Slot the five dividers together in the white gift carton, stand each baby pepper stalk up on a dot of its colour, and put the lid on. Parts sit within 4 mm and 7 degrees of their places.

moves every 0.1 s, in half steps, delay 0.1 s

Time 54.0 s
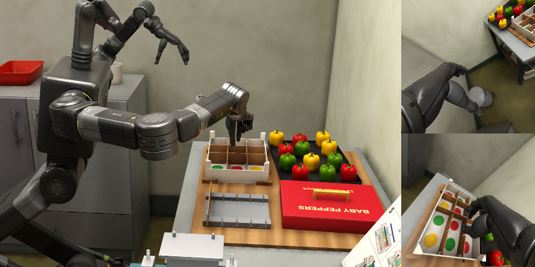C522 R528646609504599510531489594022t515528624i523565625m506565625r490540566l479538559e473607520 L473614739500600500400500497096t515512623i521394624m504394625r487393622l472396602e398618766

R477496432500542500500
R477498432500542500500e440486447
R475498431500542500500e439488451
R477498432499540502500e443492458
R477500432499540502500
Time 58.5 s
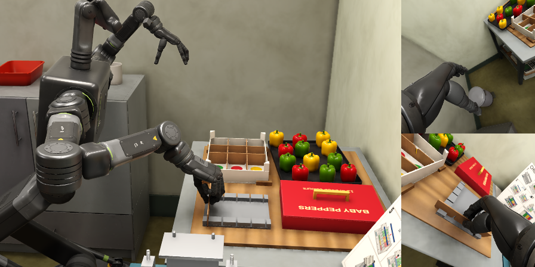C522 R508664550509600500600491496000t515540624i525553626m506553624r490541564l479539558e426613493 L473614739500600500400500497096t515512623i521394624m504394625r487393622l472396602e397618766

Rt503526488r500500497l501500497
Rr500500497
Ri495485493l500500498
Rr499500497l500500498
hold
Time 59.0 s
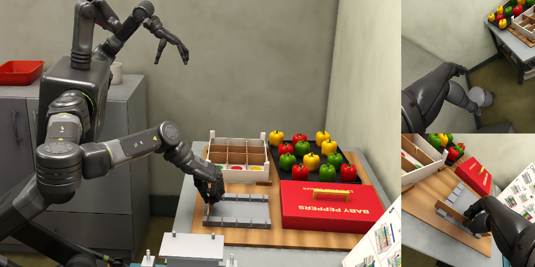C522 R508664550509600500600491496000t515541624i523553626m506553625r490540560l479539554e426613493 L473614739500600500400500497096t515512623i521394624m504394625r487393622l472396602e397618766

Rr500501497l500501498
hold
Rl501498501
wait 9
R501480498
R500456500
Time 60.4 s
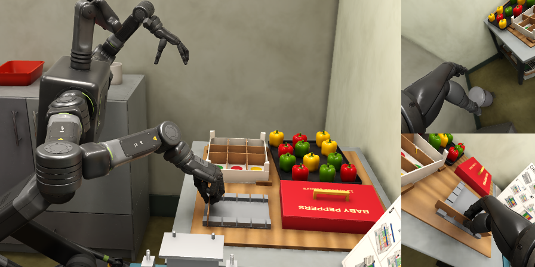C522 R508664550509600500600491496000t515541624i523553626m506553625r491541558l479538554e426613493 L473614739500600500400500497096t515512623i521394624m504394625r487393622l472396602e397618766

R501424502500496500500
R504408509500492500500
R512406524500480500500e522478504
R518420542500468500500e533472509 Le496496501
R522446551500460500500e541474509
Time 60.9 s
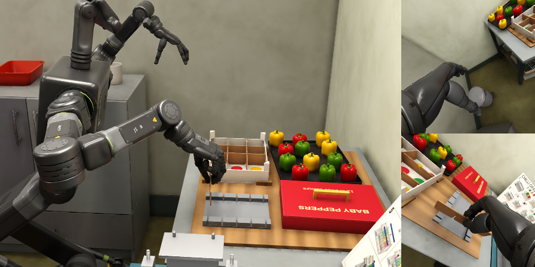C522 R509647552509600500600491503000t515541624i523553626m506553625r491541558l479538554e427611493 L473614739500600500400500497096t515512623i521394624m504394625r487393622l472396602e397618766

R523470554500458500500e539482508
R523488554500458500500e539486510
R523492554500458500500
R521498553500458500500
R521498553502456501500
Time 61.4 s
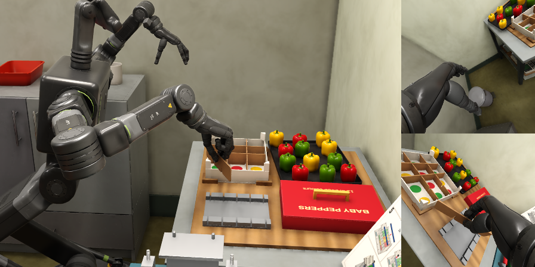C522 R515639565508600503593491537000t515541624i523553626m506553625r491541558l479538554e437606496 L473614739500600500400500497096t515512623i521394624m504394625r487393622l472396602e398618766

R521500553502456499500
R523498554502458499500
R521500553500458500500
R521498553500458500500
R521500553500458500500
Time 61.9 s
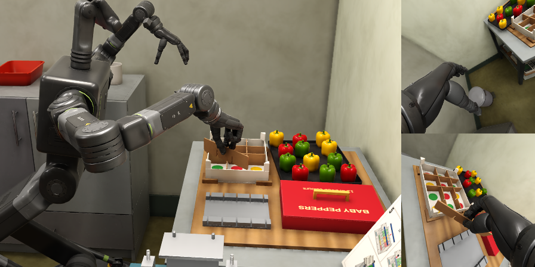C522 R521639580506600506570491571000t515541624i523553626m506553625r491541558l479538554e452604503 L473614739500600500400500497096t515512623i521394624m504394625r487393622l472396602e398618766

R523498554501458498500
R521500553500458500500e556494540
R521498553500458500500
R520500555500458500500
R521504553502458499500
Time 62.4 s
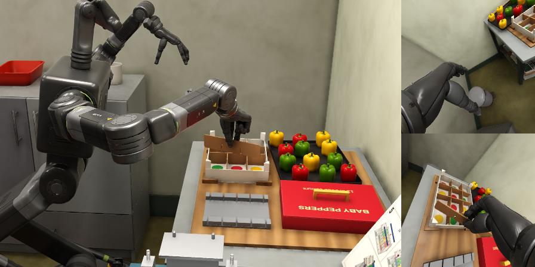C522 R526639594504600508541491591000t515541624i523553626m506553625r491541558l479538554e466603513 L473614740500600500400500497096t515512623i521394624m504394625r487393622l472396602e398618766

R521510553502458499500
R520518551501458498500
R517532544500464500500
R512542532500472500500
R507542519500484500500e519518524
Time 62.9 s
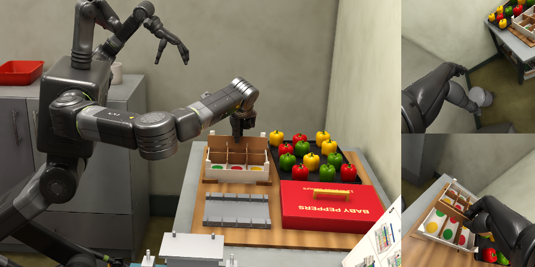C522 R531644607501600509508491599000t515541624i523553626m506553625r491541558l479538554e478609526 L473614740500600500400500497096t515512623i521394624m504394625r487393622l472396602e398618766

R502532507e508510510
R499518498
R497506497500500500500
R499500498
hold
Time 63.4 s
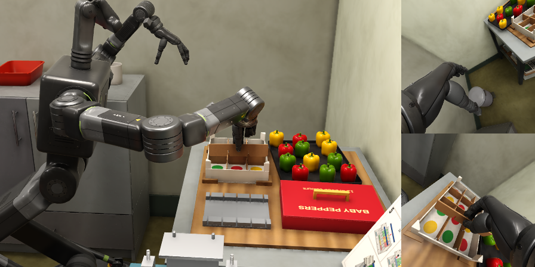C522 R532650609500600509503491600000t515541624i523553626m506553625r491541558l479538554e479610527 L473614740500600500400500497096t515512623i521394624m504394625r487393622l472396602e397618766

hold
hold
hold
R495496497
hold
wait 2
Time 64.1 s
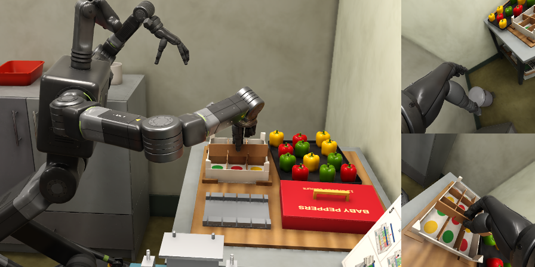C522 R532650609500600509503491600000t515541624i523553626m506553625r491541558l479538554e479610527 L473614740500600500400500497096t515512623i521394624m504394625r487393622l472396602e397618766

R497506495499502502500
R497514495501506504500
R497524495
R497528497
R496530499
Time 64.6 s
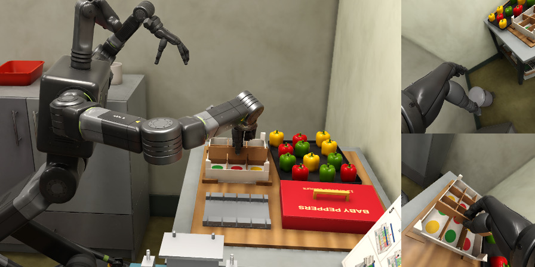C522 R531655608498600509506491599000t515541624i523553626m506553625r491541558l479538554e478612526 L473614740500600500400500497096t515512623i521394624m504394625r487393622l472396602e397618766

R498530499
R499532498
R499532498
R499528498
R499524498e500504500
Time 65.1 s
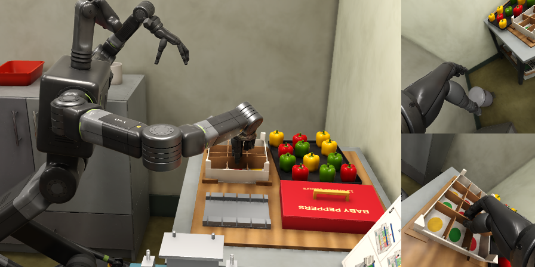C522 R531662608498600509506491599000t515541624i523553626m506553624r491541558l479538554e478616526 L473614740500600500400500497096t515512623i521394624m504394625r487393622l472396602e397618766

R499514498
hold
hold
hold
R498498499t502513495i498492497m500494497
R498500499t499500500i500499500m500499500
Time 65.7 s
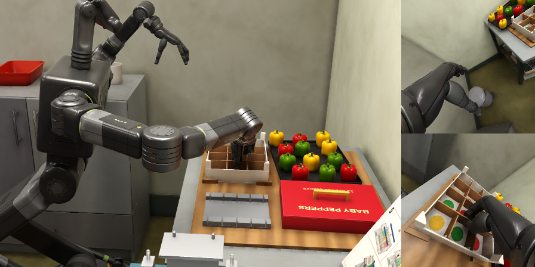C522 R531664608498600509506491599000t515540624i523553626m506553625r491541558l479538554e478616526 L473614740500600500400500497096t515512623i521394624m504394625r487393622l472396602e397618766

Rt500499500i500501500m500501500
Rt500499500i500502500m500502500
Rt500499500i500502500m500503500
Rt500498500i500503500m500503500
R499498498t500491499i500509499m500508500r500500502l500500501
R499496498t501491499i500510499m500509500r500499504l500500503
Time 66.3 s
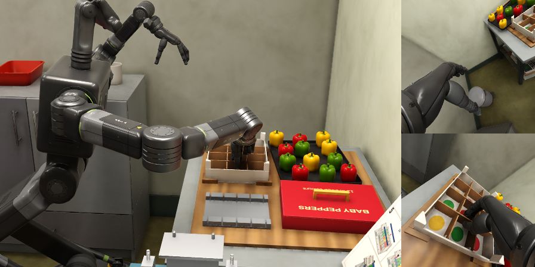C522 R531665608498600509506491599005t514537625i523556626m506557625r491541558l479538554e478617526 L473614740500600500400500497096t515512623i521394624m504394625r487393622l472396602e397618766

R499482498t501493500
R499466498
R499446498r499500502l500500501
R499436498l500501501
R499432498r500500502
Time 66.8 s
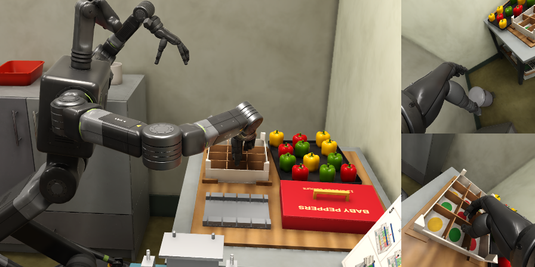C522 R531659608498600509506491599022t515529624i523565625m506565625r490540562l479538557e478614526 L473614740500600500400500497096t515512623i521394624m504394625r487393622l472396602e397618766

R498438499r500500502l500501501
R498454499r500500502e499474502
R499468498r500500502l500500501
R499482498r500500502l500500501
hold
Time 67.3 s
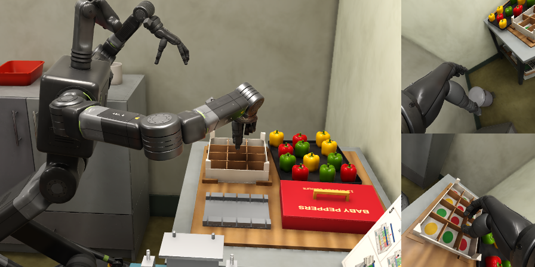C522 R531646608499600509506491599022t515529625i523565625m506565625r490540565l478539559e478608526 L473614740500600500400500497096t515512623i521394624m504394625r487393622l472396602e397618766

hold
hold
B503501505
B513504518
B526508536
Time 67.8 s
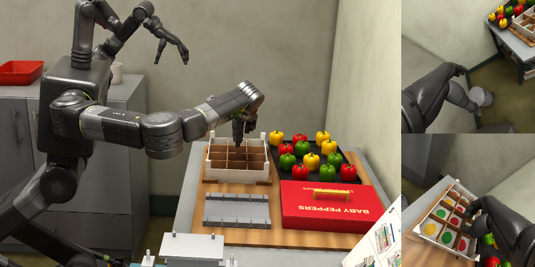C522 R533645611499600510504490599022t515529625i523565625m506565625r490540566l478539559e482608529 L472614741500600500400500495096t515512623i521394624m504394625r487393622l472396602e397618767

B537511552
B543514562
B543514562
B538512554
B528509541
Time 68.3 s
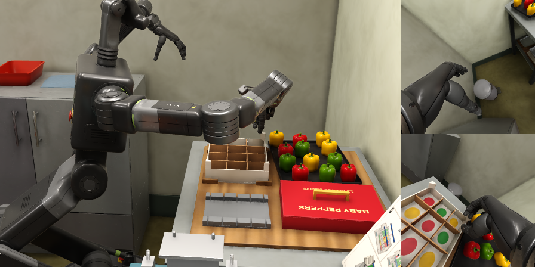C522 R553646645496600509486491599022t515529625i523565625m506565625r490540566l478539559e514608551 L470615762499600500403499477096t515512623i521394624m504394625r487393622l472396602e390618772

B515505523
hold
hold
hold
hold
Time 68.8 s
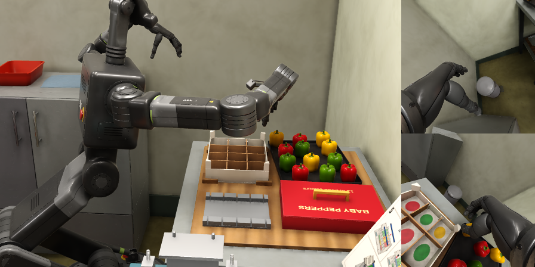C522 R556645655496600509480491598022t515529625i523565625m506565625r490540566l478539559e527608562 L466614766500600500404500471096t515512623i521394624m504394625r487393622l472396602e386618773

hold
hold
hold
hold
hold
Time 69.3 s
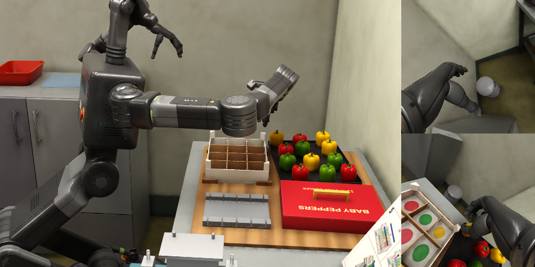C522 R557646655496600509480491598022t515529625i523565625m506565625r490540566l478539559e527608563 L466614767500600500404500471096t515512623i521394624m504394625r487393622l472396602e386618773

Rt500495501i500507502m500496497
Rt500482502i498521503m499484484
Rt500468501i497533501m499480468
Rt500466498i494532497m500485461
Rt500475496i494520495m501495469
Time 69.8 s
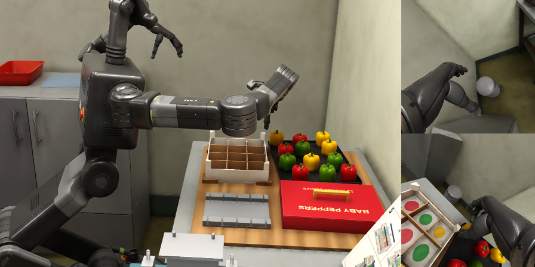C522 R557646655496600509480491598056t515500626i520597627m505545594r490540566l478539559e527608563 L466614767500600500404500471096t515512623i521394624m504394625r487393622l472396602e386618773

Rt500488497i495508497m501498484
Rm501498493
Rm500499495
R502500499t500504501i499496501
R511500505498498499500t500509501i500490501m500501498
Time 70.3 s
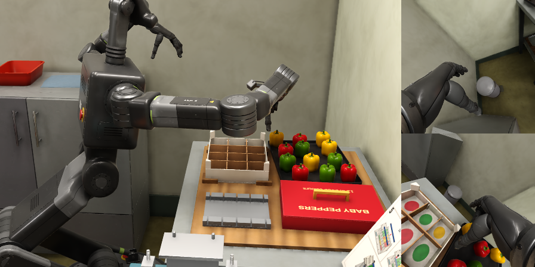C522 R557646655496600509480491598069t515489623i515602625m506543575r490540566l478539559e527608563 L466614767500600500404500471096t515512623i521394624m504394625r487393622l472396602e386618773

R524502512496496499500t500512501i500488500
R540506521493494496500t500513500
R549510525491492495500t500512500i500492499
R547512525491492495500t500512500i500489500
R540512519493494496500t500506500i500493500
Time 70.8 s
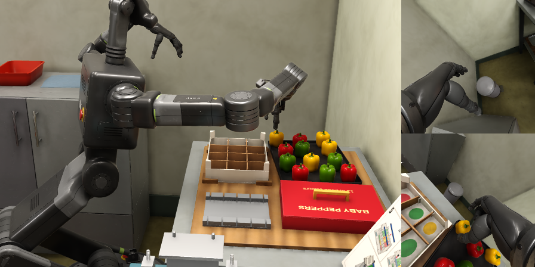C522 R567648661498600503475497597042t515508624i515585625m506544574r490540566l478539559e531608576 L466614767500600500404500471096t515512623i521394624m504394625r487393622l472396602e386618773

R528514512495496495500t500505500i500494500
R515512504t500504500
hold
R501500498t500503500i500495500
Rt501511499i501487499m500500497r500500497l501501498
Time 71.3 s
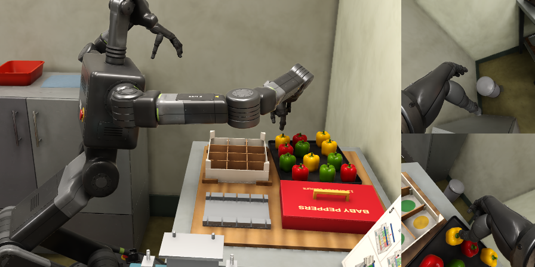C522 R571651662500600500473500596033t515514624i515580625m506544574r490540566l478539559e532609581 L466614767500600500404500471096t515512623i521394624m504394625r487393622l472396602e386618773

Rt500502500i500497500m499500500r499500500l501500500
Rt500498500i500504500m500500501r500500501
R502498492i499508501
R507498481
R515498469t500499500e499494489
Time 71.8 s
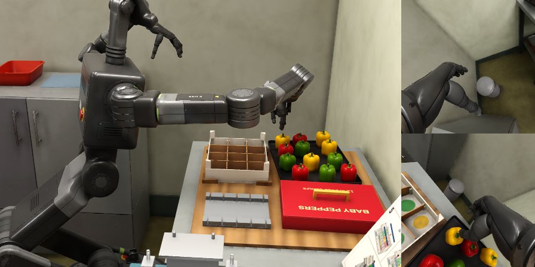C522 R572651661500600500473500596032t515514624i515579626m506544574r490540566l479539559e532609581 L466614767500600500404500471096t515512623i521394624m504394625r487393622l472396602e386618773

R517498461500500500500
R516496463
R510498472
R507498483
hold
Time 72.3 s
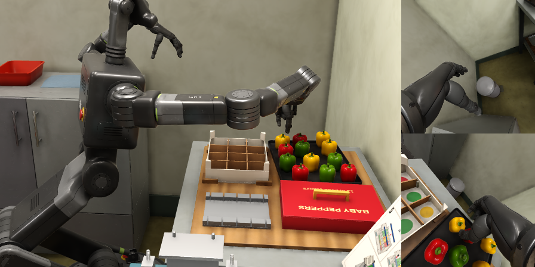C522 R575650654500600500473500596032t515514624i515579626m506544574r490540566l479539559e531609578 L466614767500600500404500471096t515512623i521394624m504394625r487393622l472396602e386618773

hold
hold
R499500498
R499512498
R498526499
R498534499
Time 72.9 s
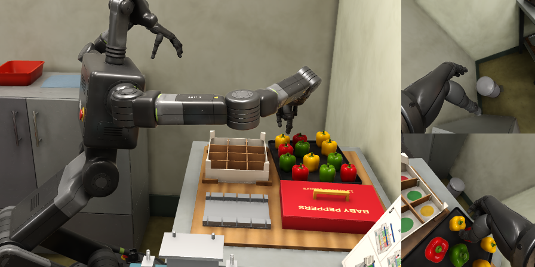C522 R575652654500600500473500596032t515514624i515579626m506544574r490540566l479539559e531610577 L466614767500600500404500471096t515512623i521394624m504394625r487393622l472396602e386618773

R498536499
R499534498
R499526498
R499514498
R499504498
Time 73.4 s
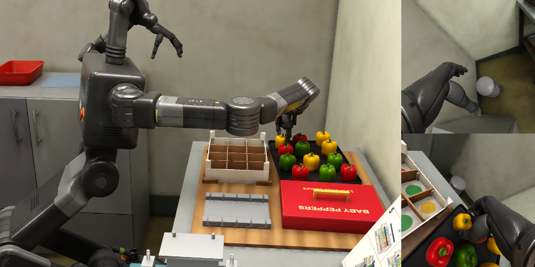C522 R575660654500600500473500596032t515514624i515579626m506544574r490540566l479539559e531614577 L466614767500600500404500471096t515512623i521394624m504394625r487393622l472396602e386618773

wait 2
R499500498t500506500i500495500
hold
Ri500494500
Rt500502500i500496499r500500499
Rt500507499i501492498m500500497r500500497l500501498
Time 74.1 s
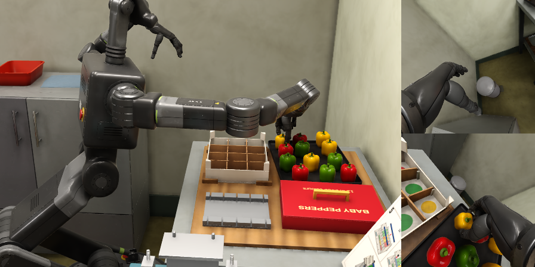C522 R575661654500600500473500596028t515517624i515577626m506544574r490540566l479539559e531614577 L466614767500600500404500471096t515512623i521394624m504394625r487393622l472396602e386618773

Rt500509499i501491499l501500497
Rt501510499i501491499m500500497r500500497l501500497
R499496498m500500497r500500497l501500497
R499480498m500500497r500500497
R499460498m500500497r500500497l500500498e501474502
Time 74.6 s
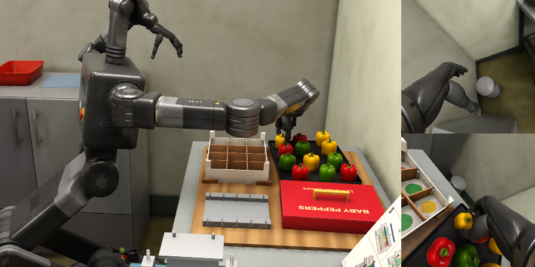C522 R575661654500600500473500596027t515518625i515576625m506544570r490540562l479539555e531614577 L466614767500600500404500471096t515512623i521394624m504394625r487393622l472396602e386618773

R499432498m500500497r500500497l500500498
R493414494
R477406479500496500500m500500497r500501497l500501498
R457412460500490500500
R437434442500486500500m500500497e479468430
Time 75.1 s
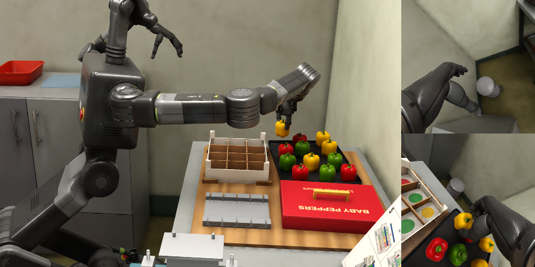C522 R572643652500600500471500596027t515518625i515576625m506544566r491540558l479540553e530605573 L466614767500600500404500471096t515512623i521394624m504394625r487393622l472396602e386618773

R423454430500484500500
R415474423499482502500m500501498r499501499l500501499
R413484421499482502500
R411494421499482502500
R413498423499482502500t500508499r500502499l500501500e456510418
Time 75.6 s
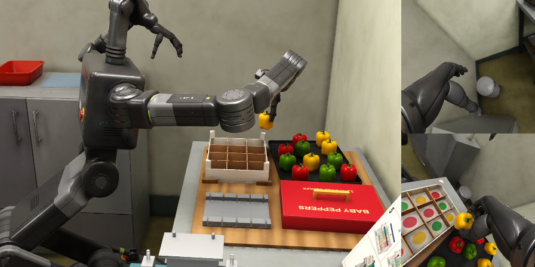C522 R553634635501600500458500591027t515518625i515576625m506545563r490541557l478541551e522604552 L466614767500600500404500471096t515512623i521394624m504394625r487393622l472396602e386618773

R413500423499482502500e451508421
R413500423499482502500e447506426
R413502421500480500500
R413506421499480502500
R417516424499482502500
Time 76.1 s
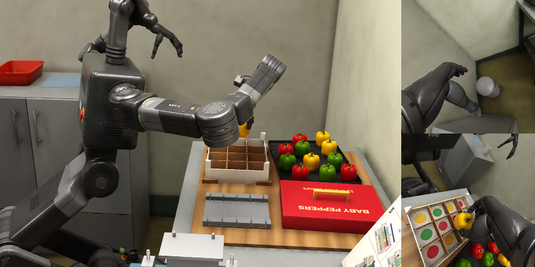C522 R534634618501600500446501584027t515518625i515576625m506545563r490543556l478542551e511605537 L466614767500600500404500471096t515512623i521394624m504394625r487393622l472396602e387618773

R422522429499484502500
R436534444499486502500
R453540459499490502500
R475540477
R490530491
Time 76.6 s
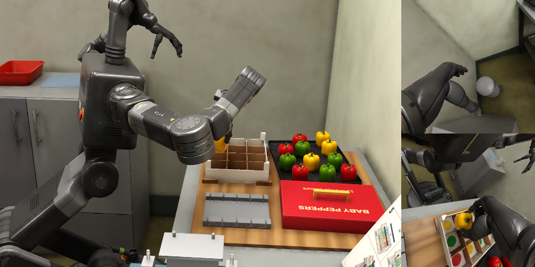C522 R516641603501600500436501576027t515518625i515576625m506545563r490543556l478542551e496610523 L466614767500600500404500471096t515512623i521394624m504394625r487393622l472396602e386618773

R499516498
R500506500
hold
hold
hold
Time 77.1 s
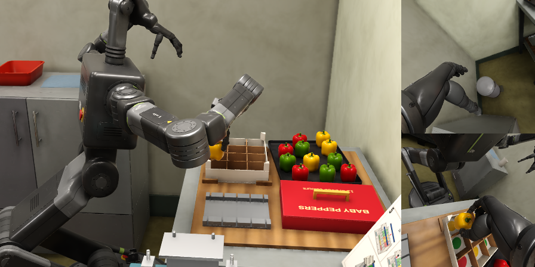C522 R515645602500600500435500576027t515518625i515576625m506545563r490543556l478542551e494611522 L466614767500600500404500471096t515512623i521394624m504394625r487393622l472396602e386618773

hold
hold
R504500501
R503500503
hold
R500498500
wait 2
R501514498
R501528498502498501500
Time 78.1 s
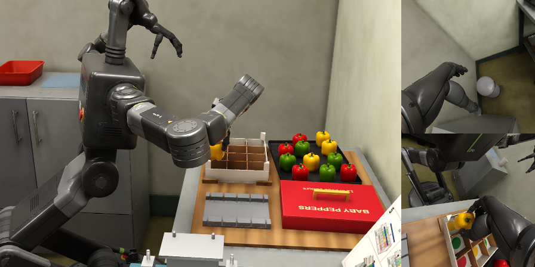C522 R515646602500600500435500576027t515518625i515576625m506545563r490543556l478542551e495611522 L466614767500600500404500471096t515512623i521394624m504394625r487393622l472396602e386618773

R499540498
R499542498
R501544498
R501542498
R500536500
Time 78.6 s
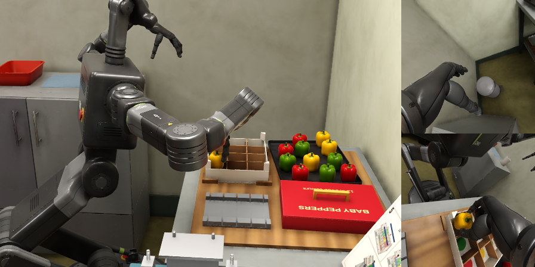C522 R515657602500600500435500576027t515518625i515576625m506545563r490543556l478542551e494614521 L466614767500600500404500471096t515512623i521394624m504394625r487393622l472396602e386618773

R500528500
R500516500
hold
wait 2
Rt500504499i500496499
R502500499t499500500i500499500
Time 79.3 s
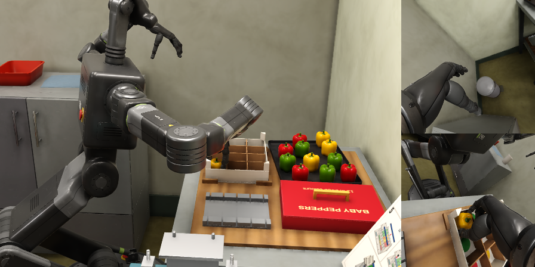C522 R515661602500600500435500576027t515518625i515576625m506545563r490543556l478542551e493614521 L466614767500600500404500471096t515512623i521394624m504394625r487393622l472396602e386618773

Rt500499500i500501500
Rt500499500i500502500
R500500500t500498500i500502500
Rt500497500i500502500
hold
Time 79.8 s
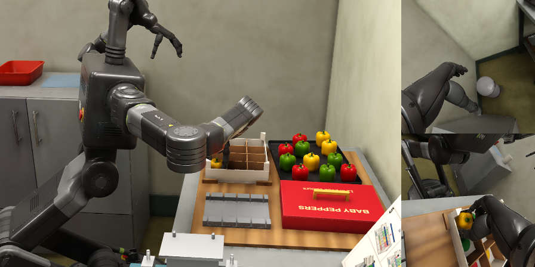C522 R515661602500600500435500576031t515516624i515578625m506545563r490543556l478542551e494615521 L466614767500600500404500471096t515512623i521394624m504394625r487393622l472396602e386618773

R500496500t500497500
R500482500t500497500i500502500e499488498
R502462499
R510438501500504500500t500499500i501500500m500499503r500499502l500499501
R524424504500510500500t500501500i500499500m500500506r500497503l500500503
R551428510500520500500m500500506r500499505l500499504
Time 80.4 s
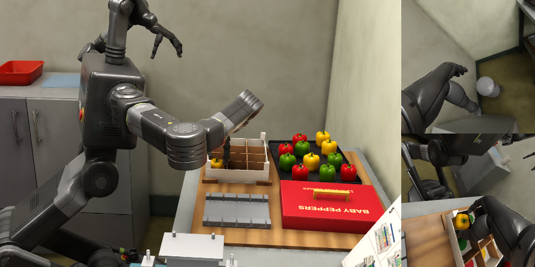C522 R516653602500600501436500577034t515513624i515580625m506544564r490542557l478541552e495612522 L466614767500600500404500471096t515512623i521394624m504394625r487393622l472396602e386618773

R579446515500530500500m500500506r500499503
R597468517498538499500m500499505r500500502l501498505
R601482519500540500500m500499504r500501504l501498503
R601490519500540500500m500500503r500500504l501499503e534492528
R599496518500538500500l500500502e534488530
